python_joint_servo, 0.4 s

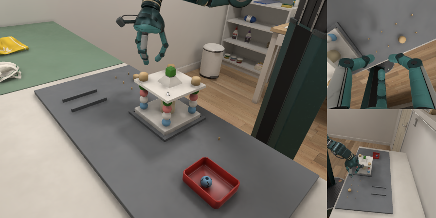R joints -2 13 89 38 -88 111, 473 82 135, 0 0 -100, -26 -97 0, 39, tips 0 -27 152, 24 14 153, -24 14 153. Torso joints 836. Base. Camera 425 835 429, -1 -83 -56, -100 -2 5
arm.servo_j([-0.038, 0.230, 1.548, 0.660, -1.544, 1.935])
arm.gripper.move(0.039)
arm.move_thumb(0.000, -0.027, 0.152)
arm.move_index(0.024, 0.014, 0.153)
arm.move_middle(-0.024, 0.014, 0.153)
torso.move(0.836)
base.move(0.000, 0.000, 0.000)

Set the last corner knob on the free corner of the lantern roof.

arm.servo_j([0.105, 0.439, 1.008, 0.697, -1.444, 1.527])
arm.move_thumb(0.000, -0.028, 0.152)
